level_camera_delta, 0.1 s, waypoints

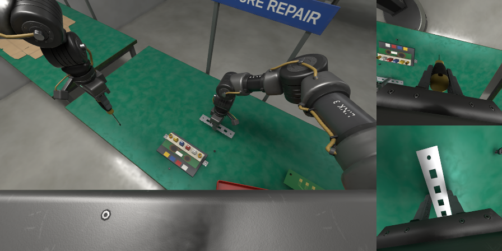R 152 728 423, 0 100 0, -59 0 -81, 40. L -301 454 354, 0 100 -1, -80 0 60, 32. Base. Head 0 60. Camera 1528, 0 87 50, 100 0 0

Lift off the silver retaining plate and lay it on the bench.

R499506499500500500492 L500500500500502500468 B500500500 E503499
